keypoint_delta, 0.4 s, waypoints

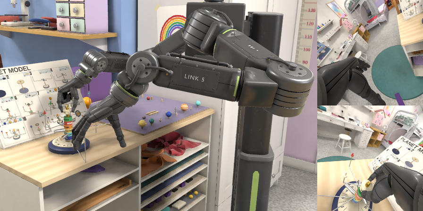R -320 381 1277, 1 96 -26, -100 0 -2, 15, tips 14 19 104, 14 56 106, 6 38 53, -9 36 47, -18 35 43. L -124 309 777, 0 100 0, 100 0 3, 81, tips 13 10 103, 18 -89 104, 3 -90 105, -11 -90 102, -24 -88 86. Base. Camera 525, 1 27 96, 100 -2 0

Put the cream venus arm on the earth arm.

R500513500485500500514500500t502517496i502483494m500500500r500499500l500500500 L500500500500500500500500500 B500500500
